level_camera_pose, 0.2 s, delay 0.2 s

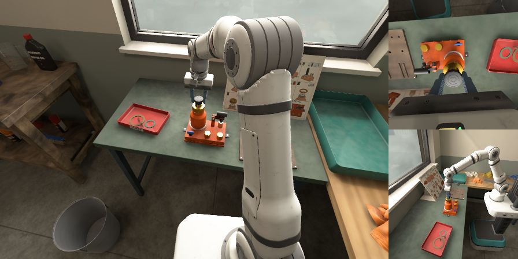R 20 493 604, 1 100 0, -99 1 16, 41. Base. Camera 684, 0 75 66, 100 0 0
R505623401501600500401501516041 B500500500

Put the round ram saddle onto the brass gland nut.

R505626401501600500401501516029
